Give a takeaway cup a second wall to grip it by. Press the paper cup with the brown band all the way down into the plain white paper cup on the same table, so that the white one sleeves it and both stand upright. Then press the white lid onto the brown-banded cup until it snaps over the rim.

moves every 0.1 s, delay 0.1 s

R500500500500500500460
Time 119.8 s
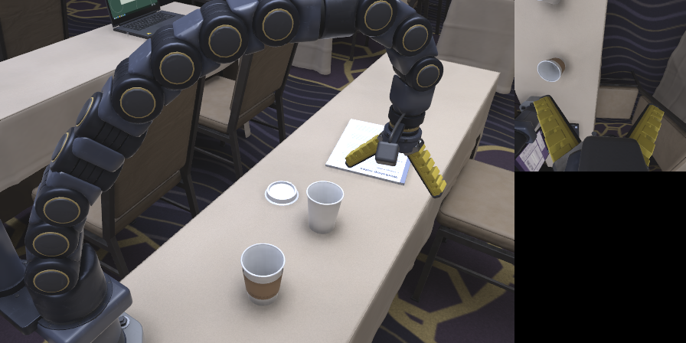C537 R547600375499600500582501443088e502537366

R491505503500500500460
R476513508499500499460
R463519512499500498470
R457522514499500498500
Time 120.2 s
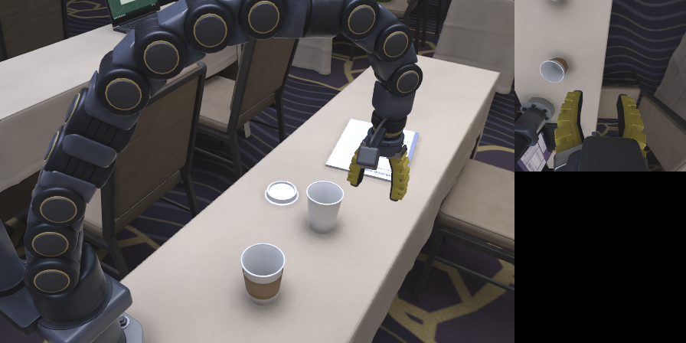C537 R540604378500600499582499443041e498536367

R454524515
R454524515499500499500
R454523515499500498500
R454525515499500498500
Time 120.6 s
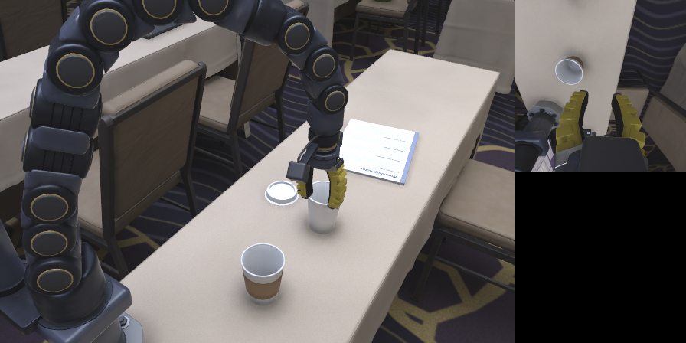C537 R520614384503600498582496443034e485533373

R456528514
R459532513499500499500
R463536513
R467540511499500499500
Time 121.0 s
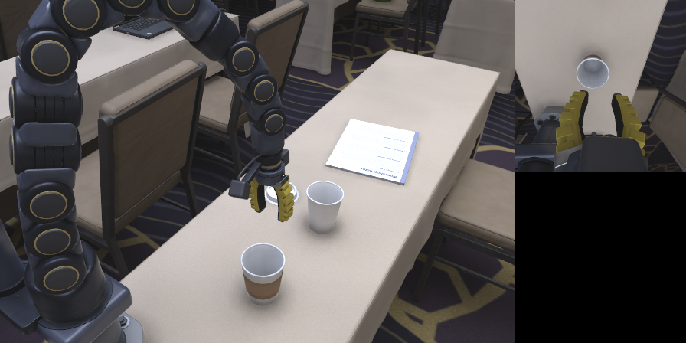C537 R502627390505600496582493443034e473536381

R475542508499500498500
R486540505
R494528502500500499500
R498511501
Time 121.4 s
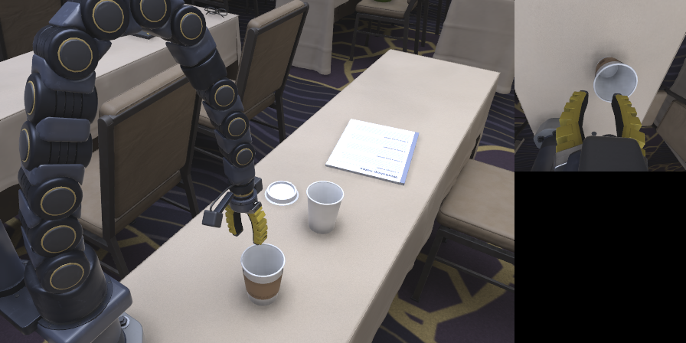C537 R493645393507600495582491443034e473547391

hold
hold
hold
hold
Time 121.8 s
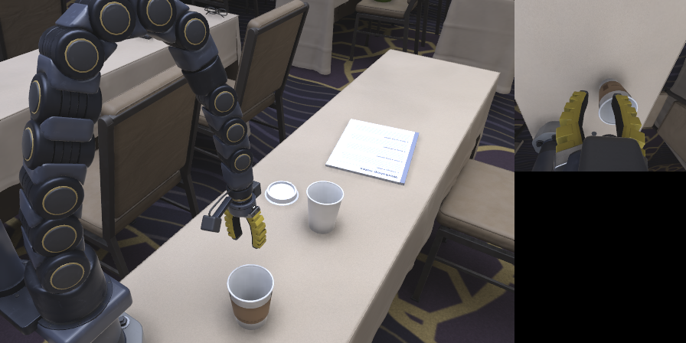C537 R493646393508600495582490443034e474549392

R501500497500500501500
R506500485502500503500
R511500471504500505500
R515499460504500507500
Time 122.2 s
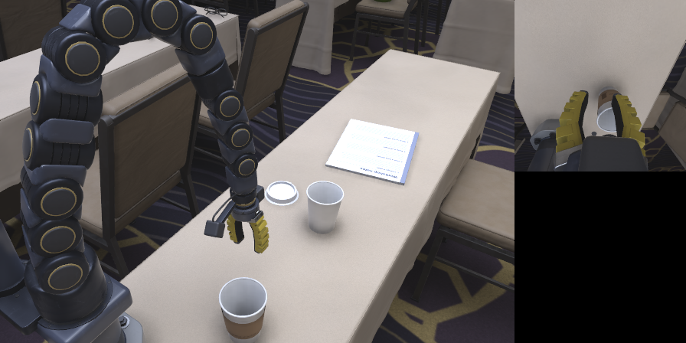C537 R494646388505600497582494443034e477549388

R517499456504499507500
R516499459505500507500
R512499467504500506500
R508500481502500503500
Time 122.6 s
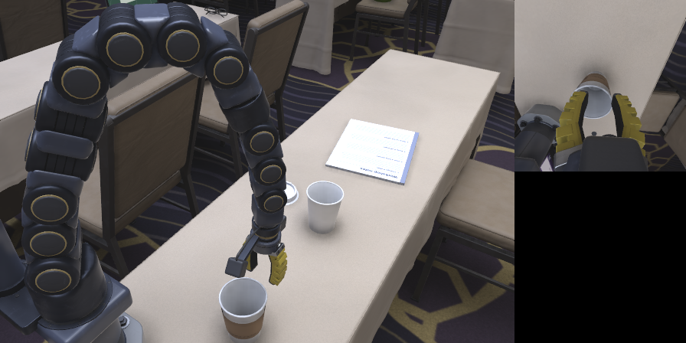C537 R501646371494600504582507443034e489549365

R503500494
R499500499500500501500
hold
R499500498
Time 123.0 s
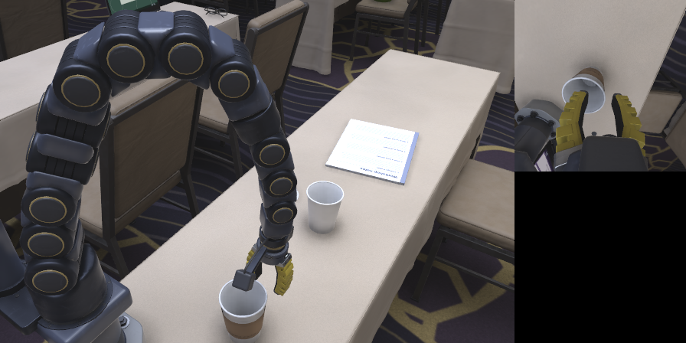C537 R502646368492600506582510444034e491549359

R494500488
R489500478
R492500482
hold
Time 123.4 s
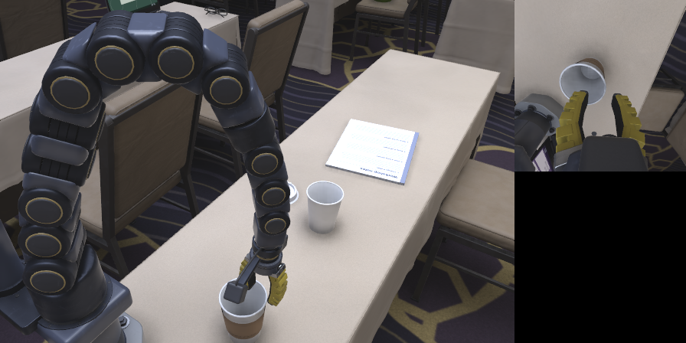C537 R499646363492599506582510444034e490549354

hold
hold
R500514500
R501527500
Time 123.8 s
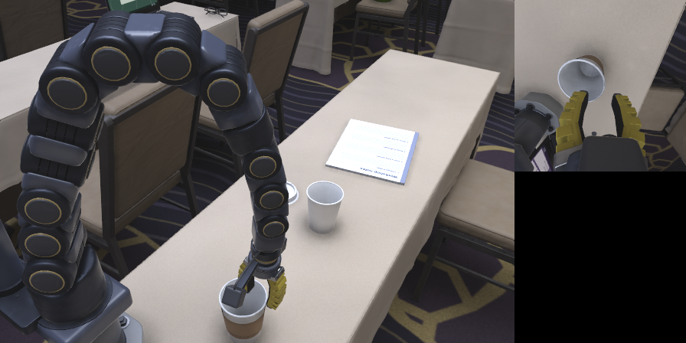C537 R499646361492600506582510444034e490549353

R500530500
R500526500
R500516500
R500505500
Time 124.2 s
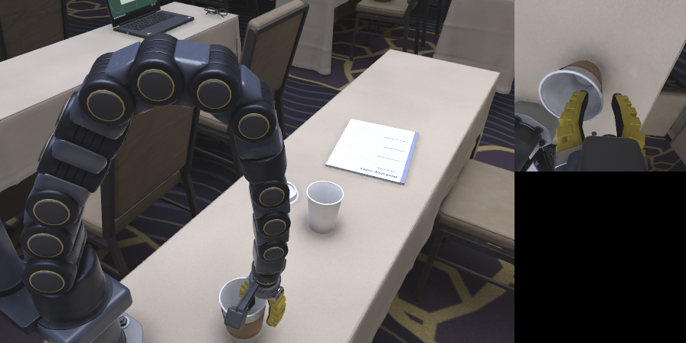C537 R499658361492599506582510444034e497559354

hold
R500500500500500500466
hold
hold
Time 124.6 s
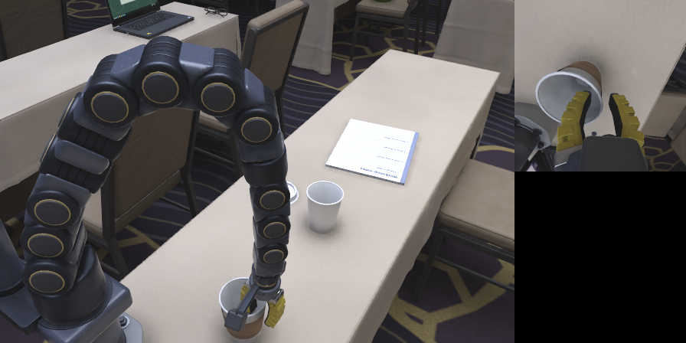C537 R499659361492599506582510444016e498560354

hold
hold
hold
R503486506
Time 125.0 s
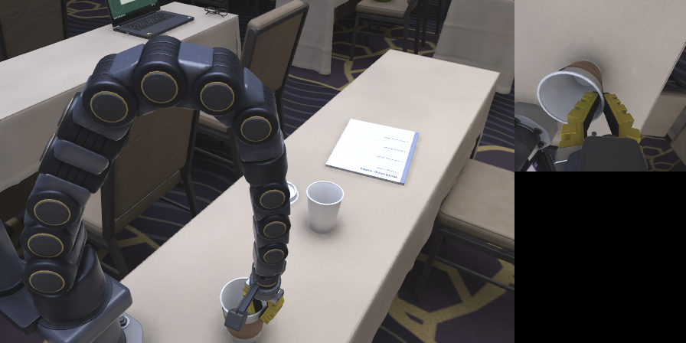C537 R499658361492600506582510444000e498560354

R507472512
R514468522
R520470531
R523475537
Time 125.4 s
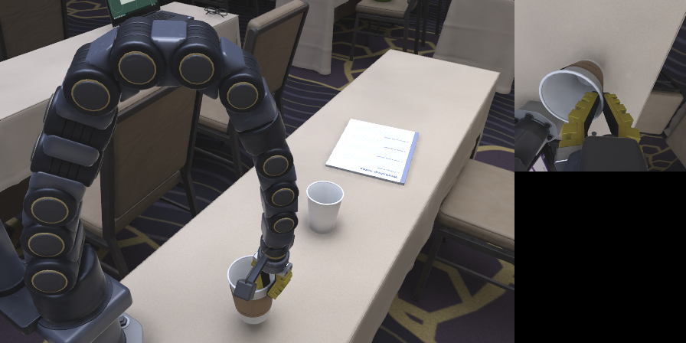C537 R504647368492600506582510444000e494552358

R525480540e501491532
R525484541
R526485541
R526485541
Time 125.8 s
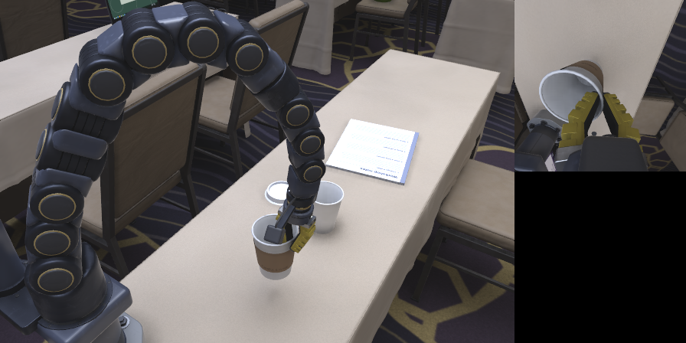C537 R515639386492600505582510444000e494548371

R526485541
R525486540
R525486541
R526486541
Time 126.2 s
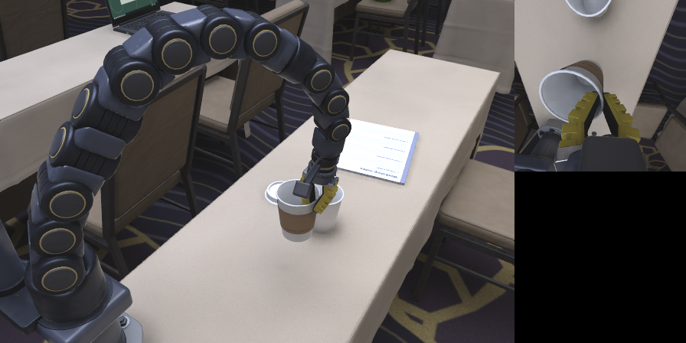C537 R526632404492600505582510444000e498549383

R526487540
R524489538
R522493536
R520499531
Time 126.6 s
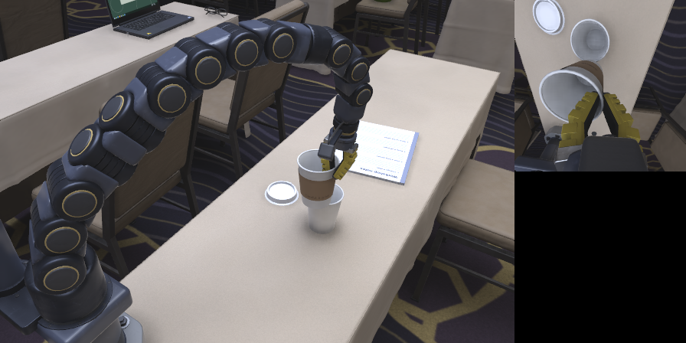C537 R537627421492599505582510444000e503554394

R517507526
R512510518
R505506508
R502501502
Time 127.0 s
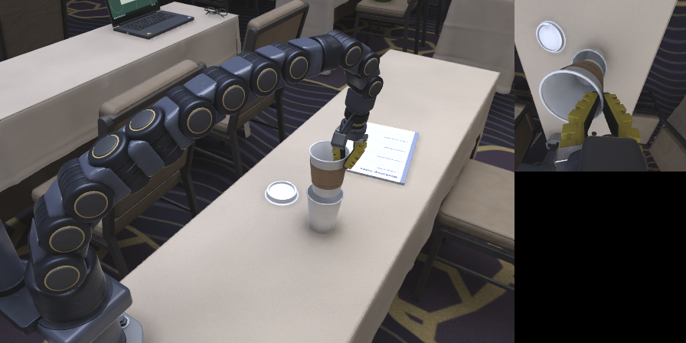C537 R543630431492600505582510444000e509565401

hold
hold
R500513500
R500526501501500501500
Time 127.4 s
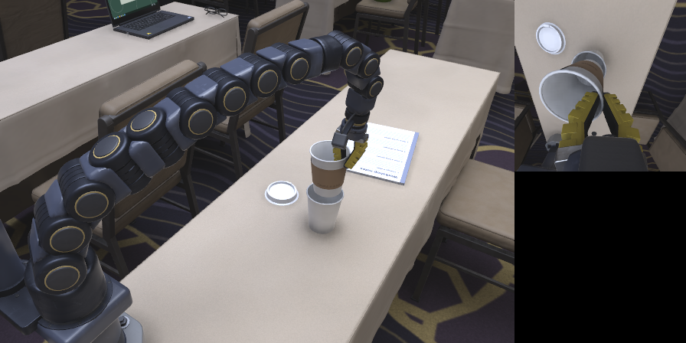C537 R543630431492600506582510444000e509565402

R500533501
R500534500501500501500
R500530500
R500524500502500500500
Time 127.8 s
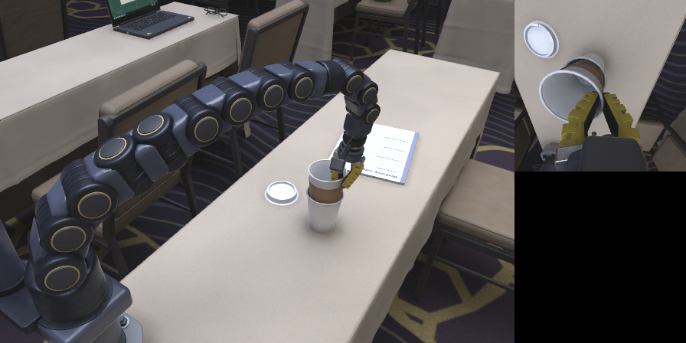C537 R543645431490599507582512444000e512573403

R499516500
R500510500501500501500
hold
hold
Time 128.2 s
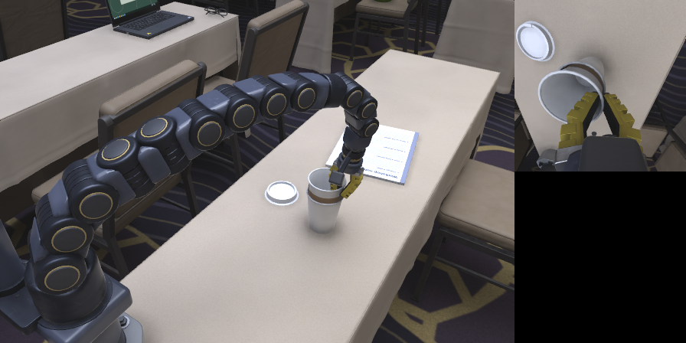C537 R543650431490599509582514444000e513577402

hold
R499501500500500500514
R499498500
R500497500
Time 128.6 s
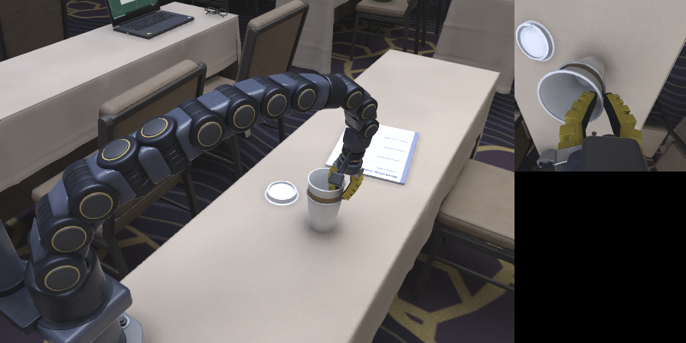C537 R543650431489599509582514444020e513578402

hold
hold
R499483501
R495468505500500500540
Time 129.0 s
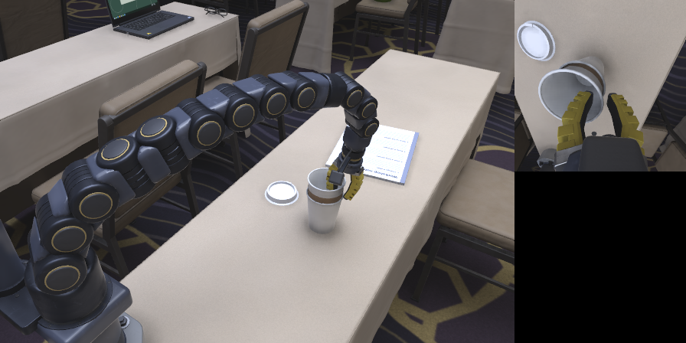C537 R543649431489599509582514444022e513577402

R483471519499500499540
R471482533498500499540
R464491539498500498540
R464495540498500498540
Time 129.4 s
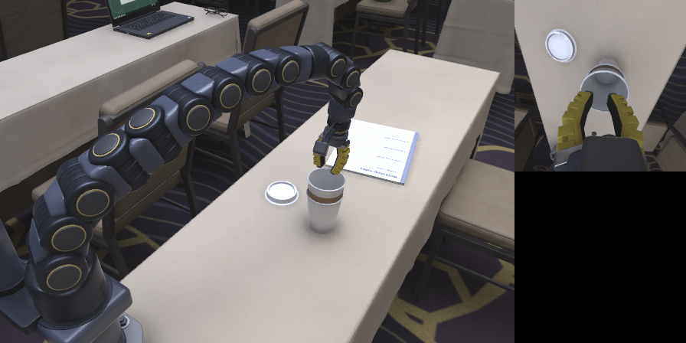C537 R534638441491599507582511444022e506569407

R464501540498500498540
R465509538499500498531
R470523533499500498500
R477536526498500498500
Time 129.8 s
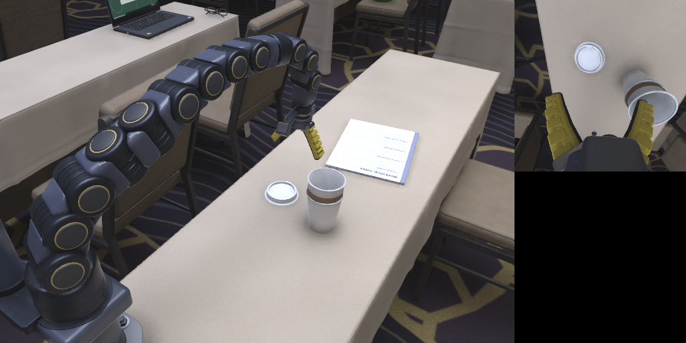C537 R519640458495600505582507444078e495569420

R485546517498500497500
R492550510499500497500
R496547503498500498500
R499538501498500498500
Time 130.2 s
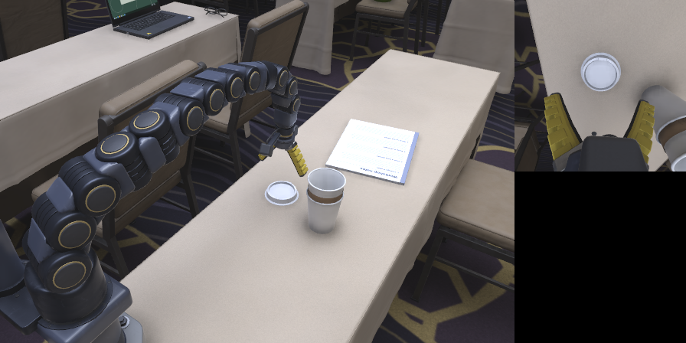C537 R513658464498600502582503444078e491583428

R500523499
R500506500500500499500
R500500500
hold
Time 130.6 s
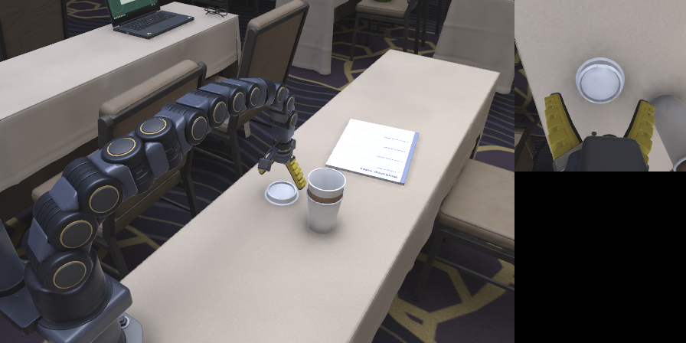C537 R513668464500600500582500443078e491592430

R500501500
R501511501
R502521501
R501524501
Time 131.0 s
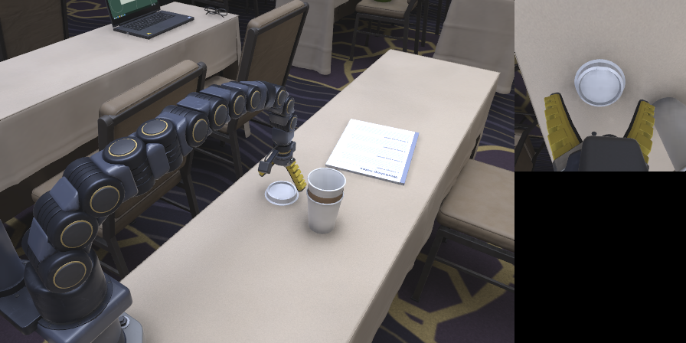C537 R513671465500600500583500444078e491593430

R501521501
R501512500
R500505499
hold
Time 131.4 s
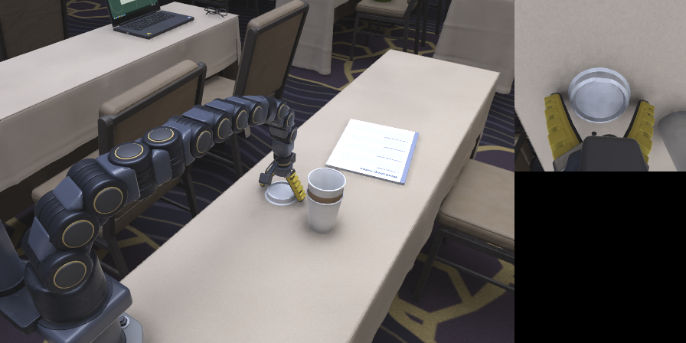C537 R513679465500600500583500444078e492601430

R500500500500500500484
hold
hold
hold
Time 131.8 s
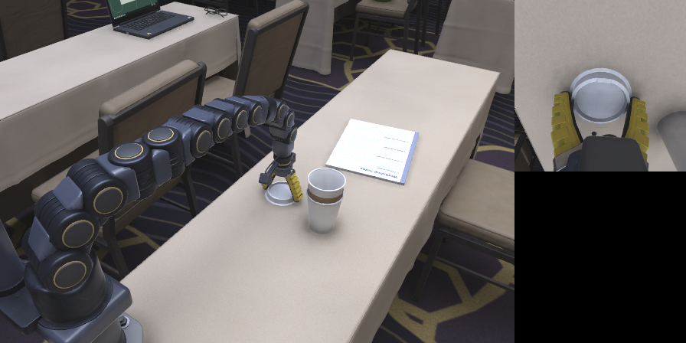C537 R513678465500600500583500444067e492601430

hold
R500501500500500500496
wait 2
R500485500
R500468500
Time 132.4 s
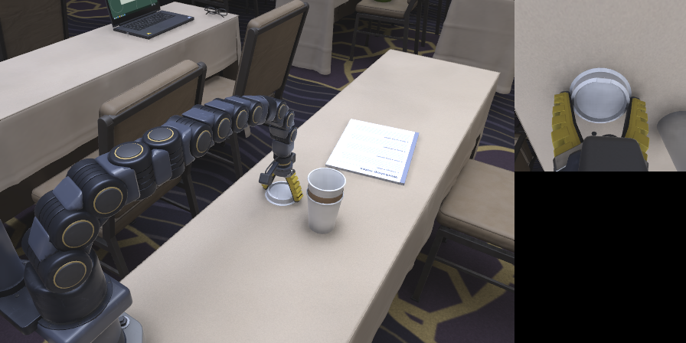C537 R513678465500600500583500444066e492601430

R500456500
R501451500
R502450497
R505451493
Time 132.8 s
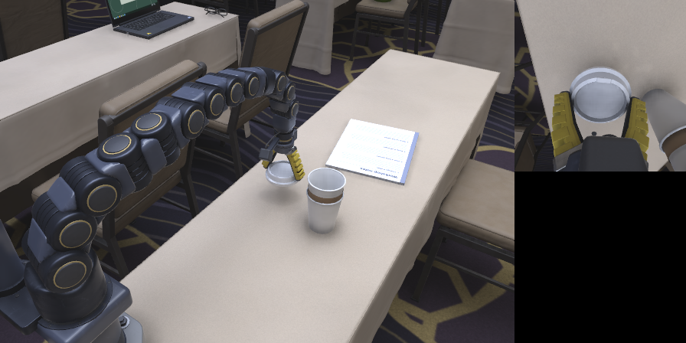C537 R514658465500600500583500444066e491586429

R511455487
R517459481
R522467475
R527475469
